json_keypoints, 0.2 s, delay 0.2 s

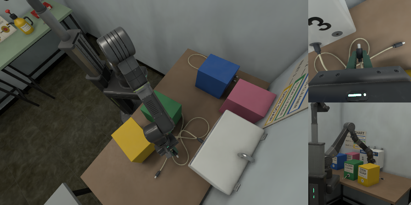R 447 -475 130, 40 -24 -88, -71 -69 -13, 16. Base. Camera 486 -545 946, -21 39 -90, 97 15 -17
{"arm": {"points": [398.7, -446.1, 235.9, 459.7, -462.6, 132.3, 433.7, -487.7, 127.4]}, "base": [0.0, 0.0, 0.000]}

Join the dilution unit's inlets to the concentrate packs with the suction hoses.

{"arm": {"points": [427.3, -434.8, 230.8, 490.1, -438.6, 128.1, 480.0, -455.8, 124.6]}, "base": [0.0, -0.1, 0.000]}
